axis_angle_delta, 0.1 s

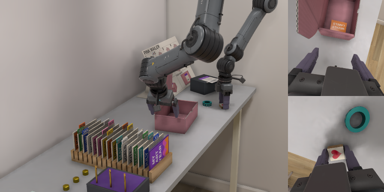R 58 -285 795, 0 0 -100, 47 -88 0, 46. L 246 156 911, -2 -50 -87, -100 4 0, 94. Base. Camera -181 1647 1552, 31 -89 -34, -95 -32 -3

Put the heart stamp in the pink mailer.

right position: 0.0 0.0 0.0; gripper: 2.9
base: 0.0 0.0 0.0
